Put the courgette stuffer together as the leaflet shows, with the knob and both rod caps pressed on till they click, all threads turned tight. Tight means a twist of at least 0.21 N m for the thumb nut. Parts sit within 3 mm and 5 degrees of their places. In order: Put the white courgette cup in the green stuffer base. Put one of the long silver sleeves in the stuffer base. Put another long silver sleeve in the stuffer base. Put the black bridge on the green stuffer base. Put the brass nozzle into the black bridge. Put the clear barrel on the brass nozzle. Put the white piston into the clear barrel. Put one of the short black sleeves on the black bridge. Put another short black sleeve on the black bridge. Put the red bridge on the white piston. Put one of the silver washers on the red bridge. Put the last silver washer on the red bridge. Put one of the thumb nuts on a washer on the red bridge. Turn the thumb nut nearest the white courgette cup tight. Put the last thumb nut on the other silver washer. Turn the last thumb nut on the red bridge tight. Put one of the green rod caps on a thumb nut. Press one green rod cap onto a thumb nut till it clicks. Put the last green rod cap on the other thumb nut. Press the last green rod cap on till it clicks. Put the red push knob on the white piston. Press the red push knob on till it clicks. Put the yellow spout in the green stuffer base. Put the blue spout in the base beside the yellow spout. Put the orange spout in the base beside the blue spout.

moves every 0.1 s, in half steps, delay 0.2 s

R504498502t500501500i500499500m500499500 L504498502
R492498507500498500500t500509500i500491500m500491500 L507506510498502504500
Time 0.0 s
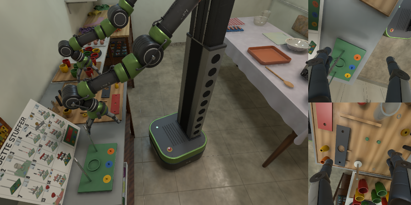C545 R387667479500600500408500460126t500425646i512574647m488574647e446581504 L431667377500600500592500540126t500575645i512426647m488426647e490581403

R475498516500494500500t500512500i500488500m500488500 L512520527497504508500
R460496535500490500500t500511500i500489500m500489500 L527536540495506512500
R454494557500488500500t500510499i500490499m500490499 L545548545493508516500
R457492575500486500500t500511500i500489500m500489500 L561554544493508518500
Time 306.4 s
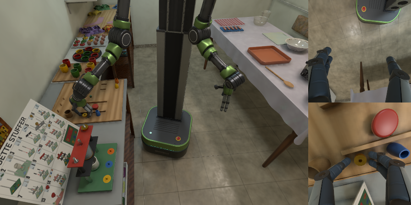C545 R385697424500600500599500489042t500470645i512529646m488529646e447602484 L608698448500600500526500597126t500575645i512426647m488426647e562606498

Rt500503500i500496500m500496500
Rt500504500
Ri500496500m500496500
Rt500504500i500496500m500496500
Rt500504500i500496500m500496500
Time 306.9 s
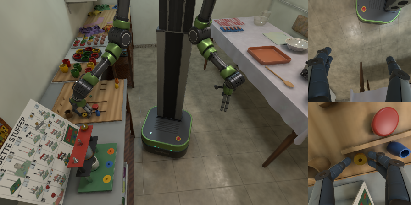C545 R385697423500600500599500489037t500472645i512527646m488527646e447602484 L608698448500600500526500597126t500575645i512426647m488426647e562606498

Rt500504500i500496500m500496500
Rt500504500i500496500m500496500
Rt500504500i500496500m500496500
Rt500504500i500496500m500496500
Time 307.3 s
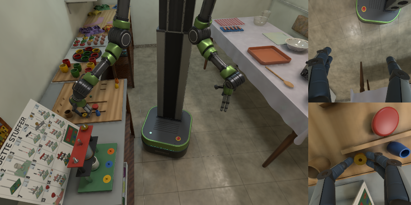C545 R384697423500600500599500489029t500476645i512522646m488522646e447602484 L608698448500600500526500597126t500575645i512426647m488426647e562606498

Rt500504500i500499500m500496500
Rt500499500i500501500m500496500
Rm500499500
Rt500506499i500495499m500497499
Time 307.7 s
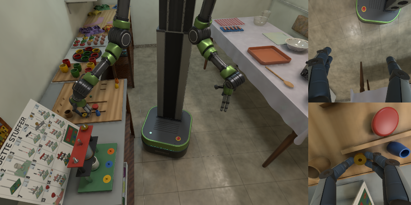C545 R384697423500600500599500489023t500479645i512520647m488518646e447602484 L608698448500600500526500597126t500575645i512426647m488426647e562606498

Rt500513496i500490497m500493497
Rt500517494i500487496m500489496
Ri500487496
Ri500486495m500489496
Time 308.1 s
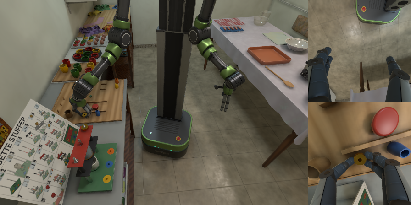C545 R384697423500600500599500489020t500481645i512520646m488517646e447602484 L608698448500600500526500597126t500575645i512426647m488426647e562606498

hold
hold
R502478500
R502456496500496500500
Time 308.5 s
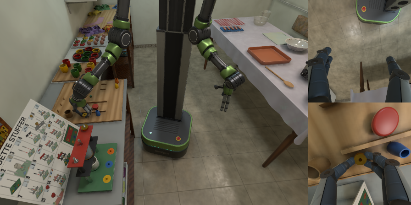C545 R385697423500600500599500489019t500482645i512519646m488516646e447602484 L608698448500600500526500597126t500575645i512426647m488426647e562606498

R503428480500488500500
R506408462500480500500
R508394442500472500500
R511388429500468500500
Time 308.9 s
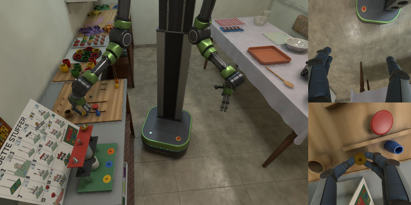C545 R385692422500600500600500491019t500482645i512519646m488516646e449603486 L608698448500600500526500597126t500575645i512426647m488426647e562606498

R511384419500466500500
R514384415500466500500
R514386413500466500500
R514388413500466500500
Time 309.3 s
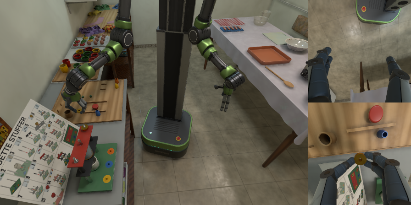C545 R386675412500600500600500507019t500482645i512519646m488516646e450603484 L608698448500600500526500597126t500575645i512426647m488426647e562606498

R514388411500466500500
R512388411502466500500
R512388409502466498500
R512390411500466498500
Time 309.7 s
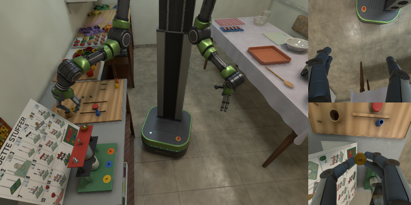C545 R388657397500600501596500526019t500482645i512519646m488516646e448600477 L608698448500600500526500597126t500575645i512426647m488426647e562606498

R514396415500468498500
R513406425500470500500
R510424439500476500500
R507442454500482500500
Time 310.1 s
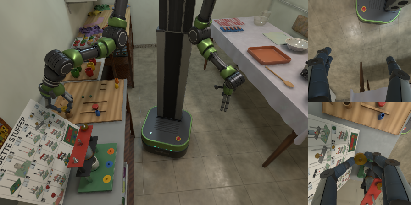C545 R390639382500600502590499544019t500482645i512519646m488516646e444594466 L608698448500600500526500597126t500575645i512426647m488426647e562606498

R504466474
R503482488498494500500
R502492498
hold
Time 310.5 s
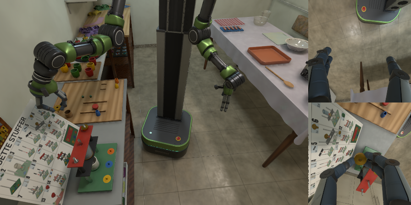C545 R391629373500600502584499554019t500482645i512519646m488516646e442589459 L608698448500600500526500597126t500575645i512426647m488426647e562606498

hold
hold
B502502500
B509509500
